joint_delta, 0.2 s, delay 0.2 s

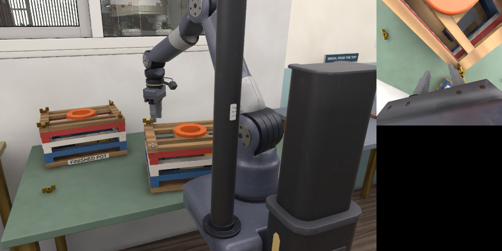R joints -19 36 79 0 64 -35, 516 156 188, 0 0 -100, -81 59 0, 46. Torso joints 499. Base. Camera -546 417 549, 88 -33 -34, -35 -94 0

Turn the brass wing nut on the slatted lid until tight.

R457476541501483527500 B500500500
